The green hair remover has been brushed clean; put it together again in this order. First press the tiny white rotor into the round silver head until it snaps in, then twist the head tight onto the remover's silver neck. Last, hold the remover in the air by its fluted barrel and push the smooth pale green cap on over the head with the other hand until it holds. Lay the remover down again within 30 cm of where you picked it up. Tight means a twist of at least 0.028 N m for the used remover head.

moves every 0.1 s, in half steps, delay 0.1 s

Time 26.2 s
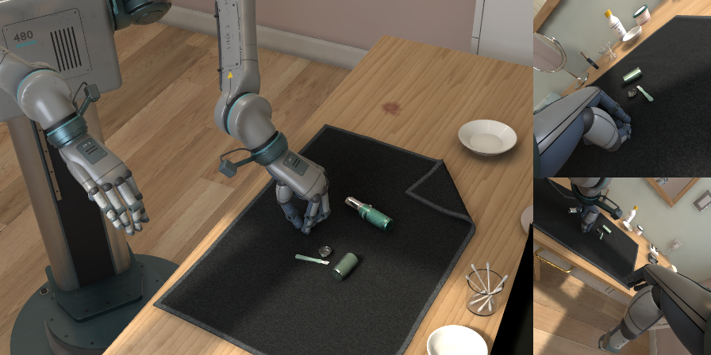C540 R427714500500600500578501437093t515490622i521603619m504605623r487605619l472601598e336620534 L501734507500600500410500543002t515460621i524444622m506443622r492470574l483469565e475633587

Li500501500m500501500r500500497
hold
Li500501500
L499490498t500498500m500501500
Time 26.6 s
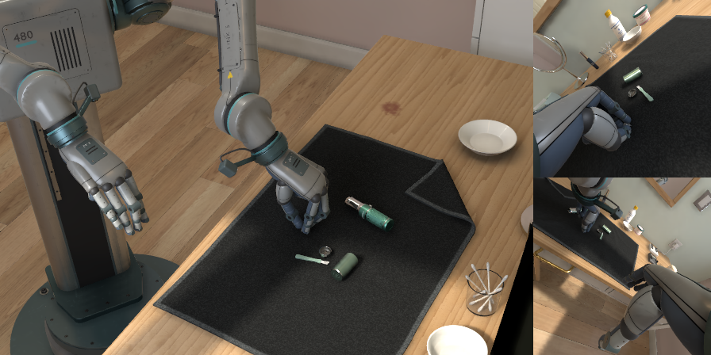C540 R427714500500600500578501437093t515490622i521603619m504605623r487605619l472601598e336620534 L501734507500600500410500543001t515460621i524444621m506444622r492470572l483469564e475633587

L501474497
L509470484t500499500
L519482463r500500499l500500501
L527496450r500500501l500500502
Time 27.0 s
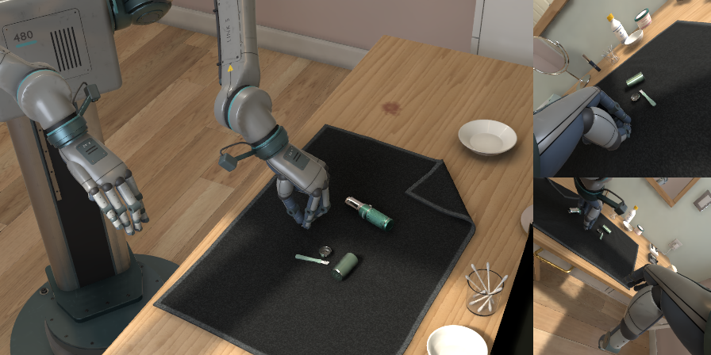C540 R427714501500600500578500437093t515490622i521603619m504605623r487605619l472601598e336620534 L503729505500600500410500543000t515459621i524444621m506444623r492470571l483469564e474633586

L529502445t500501500l500499503e510536469
L526506454r500499502
L518508468l500499503
L510506481i500499500m500499500r500499501
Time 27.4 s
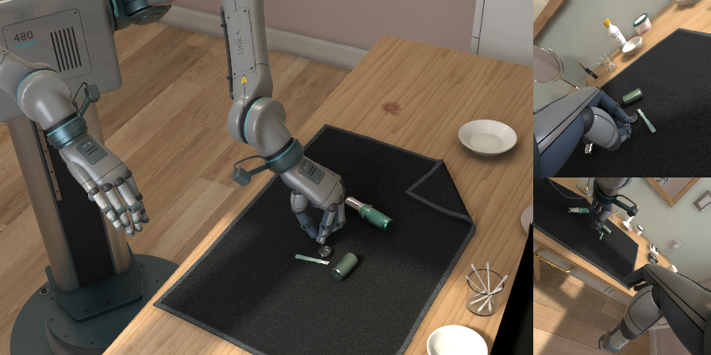C540 R427714500499600500578501437093t515490622i521603619m504605623r487605619l472601598e336620534 L508730494500600501410499543001t515460621i524445621m506444622r492470574l482468566e476640580

L504504492r500500501l500500502
Ll500500502
Lt500502501i500499500r499499503l500499502
Li500499500l500499502
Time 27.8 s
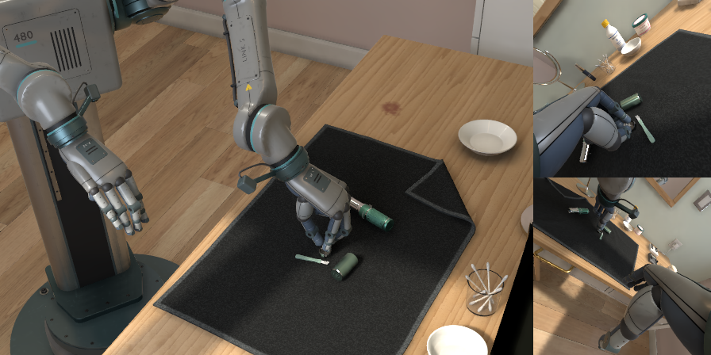C540 R427714500500600500578500437093t515490622i521603619m504605623r487605619l472601598e336620534 L509730492500600500410500543002t515460621i524444622m506443622r492469575l482468568e476640579

Lt500501501l500499502
Lr500500501
hold
hold
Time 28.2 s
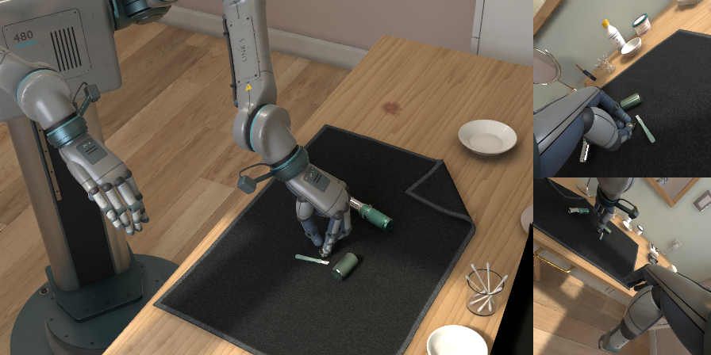C540 R427714500500600500578501437093t515490622i521603619m504605623r487605619l472601598e336620534 L509730492500600500410500543004t515462622i524443622m506443622r491468578l482467570e476640579

L499500498505500496500l501500501
L499500496508500493500
L499502496507500495500
L499502498
